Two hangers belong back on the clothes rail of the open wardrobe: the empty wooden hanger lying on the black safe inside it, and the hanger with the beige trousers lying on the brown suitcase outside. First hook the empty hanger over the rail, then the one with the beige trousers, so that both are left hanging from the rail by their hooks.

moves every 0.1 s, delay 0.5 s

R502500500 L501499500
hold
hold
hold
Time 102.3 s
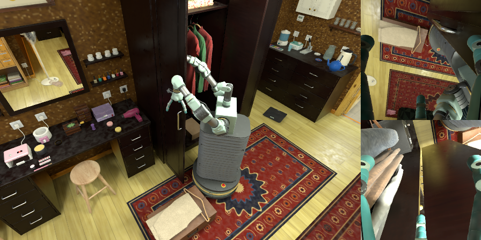C541 R483750685500600500483500402142t500418647i571541647m429541647e545725688 L492751573500600500517500598142t500582647i571459647m429459647e534722525

L502499500
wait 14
R503499500 L501500498
R505499500499499501500t500501500i499499500m501499500 L501503494499499499500t500499500i499501500m501501500
R508500500498497501500i499500500m501500500 L500508485497497498500t500495502i493504503m507504503
R511501500497495502500 L500513475495495497500t500497500i497502500m503502500
R516502501496492503500t500504501i495497502m505497502 L499521462493492496500t500494502i492505503m508505503
R521503501494490504500t500503500i498499500m502499500 L498528451490490494500t500485503i481511504m519511504
R527505501492487505500t500508502i490494503m510494503 L498537443488487493500t500498499i500500499m500500499
R531507501490484506500t500501499i500500499m500500499 L499544439485484492500t500494501i491505501m509505501
R534510501488482508500t500504501i495497501m505497501 L499551439483481492500t500506497i508495496m492495496
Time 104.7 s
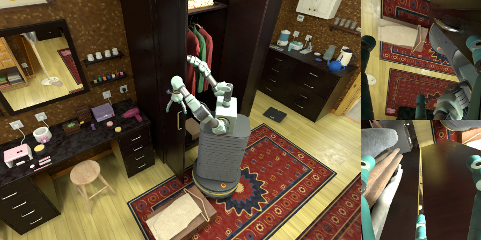C541 R484750684500600499484499401142t500419647i570540647m430540647e546725689 L492752571501600499516501599142t500579647i568461648m432461648e534723524

R535512501487481509500t500513502i483490503m517490503 L500557442480479492500t500500498i503498497m497498497
R535515500485482510500t500503499i499499498m501499498 L501563447478476493500t500498498i503498497m497498497
R533518500484483510500t500500498i502501497m498501497 L503568452476475494500t500494499
R530522500483484511500t500497498i506503497m494503497 L504573458474473496500t500494500i497502500m503502500e474536484
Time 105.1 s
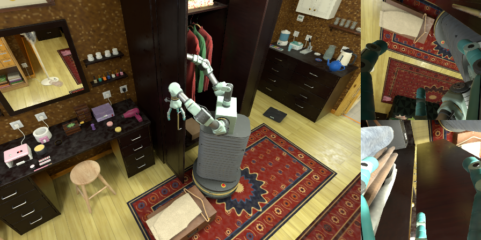C541 R490752685496600493495493400133t500425648i564537648m436537648e552725700 L491761556508599490506510599120t500571649i558467650m442467650e535725518

R528525499482485511500t500502499i500500498m500500498 L506576463473473498500t500495500i496502500m504502500
R524529498482487511500t500505500i497498500m503498500 L508578470472472500500i496502500m504502500
R521532497481488511500t500507500i497498500m503498500 L510580474472472502500i496502500m504502500
R517536497480490512500t500505500i496498500m504498500 L512581479471472503500t500499500i496502500m504502500
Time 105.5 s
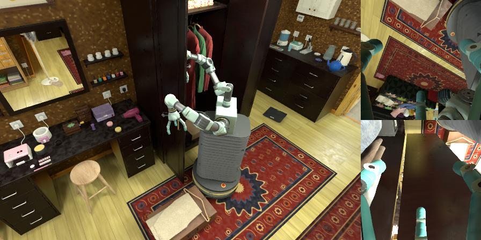C541 R499756684490597478515480403116t500432648i556532649m444532649e562731718 L491778538521594473485530594124t500570647i561465647m439465647e534731510

R513539496479492512500t500507500i493496500m507496500 L513582482471472505500t500495500i496502500m504502500
R509542495479494511500t500502501i494497501m506497501 L515583486471472507500t500492500i496502500m504502500e465563500
R505545494479496511500t500512500i482490500m518490500 L516583489471473509500t500494500i496503500m504503500e468569500
R501547493479498510500t500502500i496498500m504498500 L518583491472473511500t500494500i496503500m504503500e471569503
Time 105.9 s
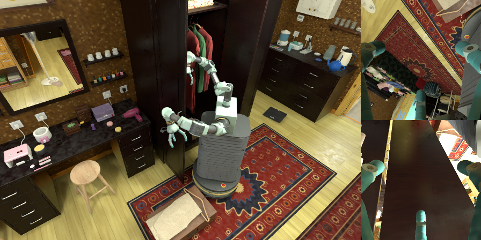C541 R507764684484590459533466412118t500433647i558534647m442534647e569745734 L493802526534583456461555574115t500564647i557467647m443467647e527742506

R497549492479500510500t500507499i498498499m502498499 L520583493473474512500t500494500i496503500m504503500e476569504
R494549492479502509500t500505499i500499499m501500499 L523582494474474514500t500494500i496502500m504502500
R491551492480503509500t500501500i490494499m510494499 L525582496474474516500t500494500i496502500m504502500
R489551491480505508500t500498500i497499500m502499500 L527581496475474518500t500495500i496502500m504502500
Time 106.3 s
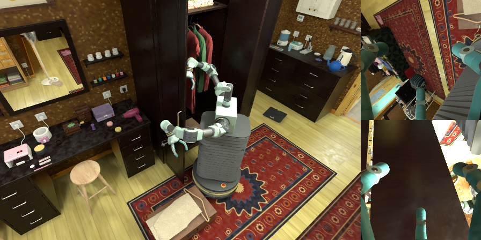C541 R510776682478577439545453424105t500439647i552530647m448530647e576763746 L497826520546569444441571540104t500559647i553469647m447469647e516758505

R487551491481506507500t500505500i495498500m504497500 L528580497477474520500t500494500i493504500m507504500e501569498
R485551490481507506500t500510500i498499500m502499500 L531578497479474522500t500496500i496502500m504502500
R483550490482508505500t500506500i491495499m510494499 L533576497481474523500t500496499i493504500m507504500
R481550490482509504500t500502500i498498499m503499500 L536573496483474525500t500495497
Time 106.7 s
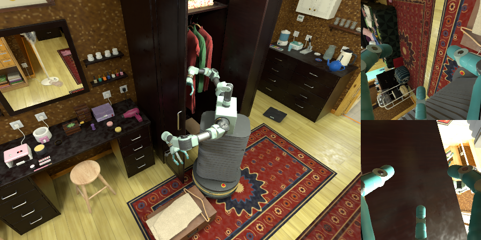C541 R509790679472559424551442436089t500448646i546526647m455526647e584778752 L503852518554558439427569500092t500552647i548472647m452472647e508779505

R480550490482510503500t500505496i495497494m505497494 L538570495486474527500t500495496i493504495m507504495
R480550489483511502500t500505498i498499495 L540566493490473529500t500495495i496503497m504503497
R479550489483512501500t500505496i497498494m502498494 L541561493493473530500t500496494i495503494m505503494
R478550489484513501500t500506495i498499496m502499496 L542555491497473531500t500496494i496502494m504502494
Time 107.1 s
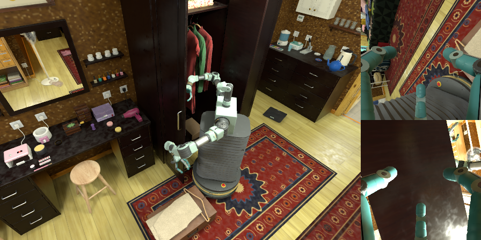C541 R505804677465542417552435445079t500451647i540523646m460523646e590789754 L510873518559554440421552468081t500546647i543475647m457475647e507801505

R478550489484513500500t500505494i496498494m503498494 L543550489500474531500t500496495i496502494m504502494
R477550489484514499500t500505494 L544544487504475531500i496502494m504502494
R478548489485514498500t500503496i497498495m503498495 L544539485508475531500i496502494m504502494e564494456
R478546489485514498500t500502497m502499497 L543533483512476531500t500499499i496502496m504502496e564480456
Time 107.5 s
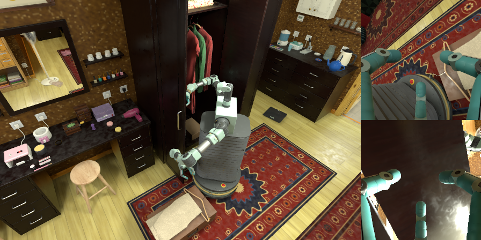C541 R498821673454522414549426454063t500458644i533519641m467519641e589798754 L522898517559562448424520438065t500539642i536480643m464480643e515819499

R480543490486514497500t500502497i498499498m503499498 L542527482515477531500t500498498i496502498m504502498
R482538491488513497500t500503497 L541523482517478530500t500497497
R484532493490512497500t500504498i498499500 L539519483517480528500t500497498i497502500m503502500
R488525494492509498500t500503500i495497497m505497497 L534515486516483524500t500496499
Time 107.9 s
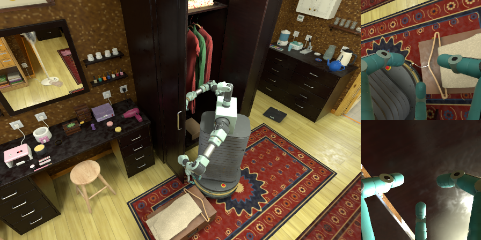C541 R490835669443508418544419462053t500464637i529517635m470517635e584812752 L535915514548579463441498419053t500535636i530483636m470483636e533827487

R491519496493507498500t500507498i488493494m511493494 L528511489513487519500
R494513497495505499500t500499500i498499499m502499499 L520507494510491513500t500497499i494504497m506504497
Rt500504498i496497499m505497499 L514504497507494508500t500495497i490506494m510506494
R498503499t500498500i507504503m494504503 Lt500499500i501499500m499499500
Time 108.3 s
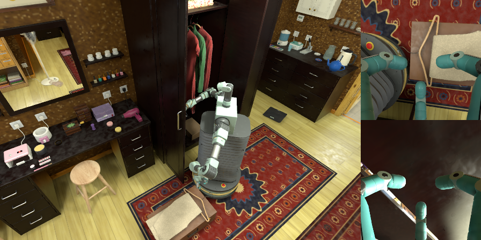C541 R484848667432499426536412468048t500467634i527516633m473516633e583832745 L547925509526595484464494407045t500532633i526485633m474485633e552820475

Rt500499500m495503503
Ri505503502
R501499500
hold
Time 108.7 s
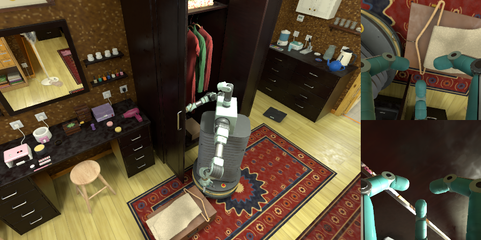C541 R480854665427495432532410472035t500471633i520512630m479512630e584843739 L555929506508600499477501403037t500529633i522487632m478487632e561811470

hold
hold
hold
R502497501 L501498500
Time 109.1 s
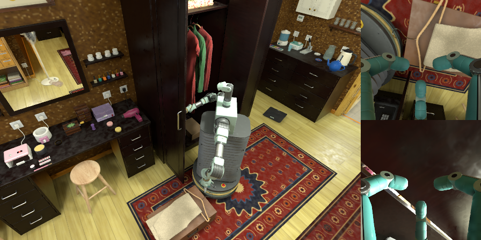C541 R480855665426495432532410472043t500470632i525515632m475515632e584845738 L556929506505600502479503402038t500528633i523486632m477486632e563810469

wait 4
R501500500 L500500500
R501503500e498502501 L500503500e500504500
R501509500e498507501 L500508500e500510500
R501515500e498514501 L501515500e500516500
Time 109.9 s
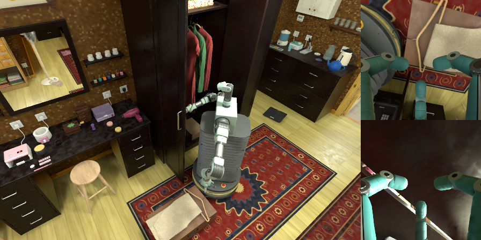C541 R480855665426495432532410472044t500470633i526515632m474515633e584844738 L556929505505600502479503402040t500528633i524486632m476486633e563810469

R501521500e499521500 L501521500e499522500
R501526500e500526499 L501527500e499528501
R501531500e500529498 L500531500e499532501
R501530500e500529499 L500530500e499531501
R501529501e500529499 L501529501e500530500
R501527500e500528500 L501527501e500529500
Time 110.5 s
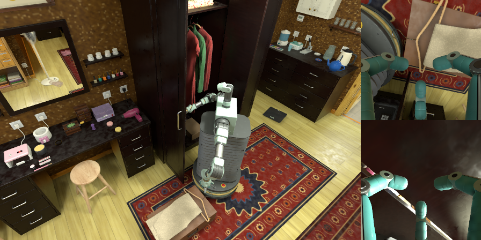C541 R480857665426495432532410472044t500470633i526515632m474515633e584846738 L556931505506600502479503402040t500528633i524486632m476486633e563812469

R501528501e500529500 L501528501e500529500
R501528500e499529500 L501528500e500530500
R501528500e499529500 L501528500e500529500
R501527500e499528500 L500527500e500528500
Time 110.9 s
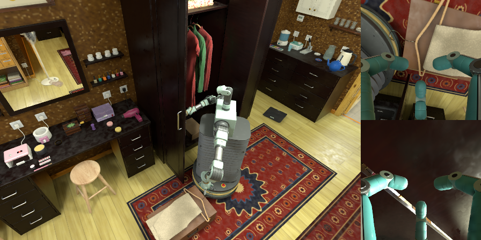C541 R480866665426495432532410472044t500470633i526515632m474515633e584854738 L556940505506600502479503402040t500528633i524486632m476486633e562821469

R501526500e499528500 L500526500e500527500
R501527501e500528500 L500527500e499529500
R501527501e500529500 L501527500e499529500
R501527500e499529500 L501527500e500529500
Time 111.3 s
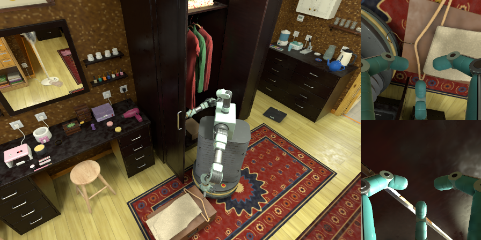C541 R480875665426495432532410472044t500470633i526515632m474515633e584863738 L556949505506600502479503402040t500528633i524486632m476486633e562830469

R501528500e499529500 L501528501e500530500
R501527500e499529500 L500527501e500529500
R501528500e499529500 L501528501e500530500
R500528500e499529500 L501528500e500529500
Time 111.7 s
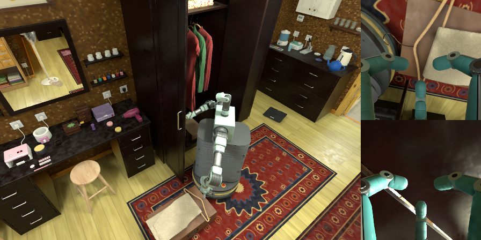C541 R480883665426495432532410472044t500470633i526515632m474515633e584872738 L556958505505600502479503402040t500528633i524486632m476486633e562839469

R501528500e499529500 L501528500e500529500
R500527500e499529500 L500527500e500529500
R501527500e500529500 L500527500e500529500
R501527501e500529500 L500527500e500528500
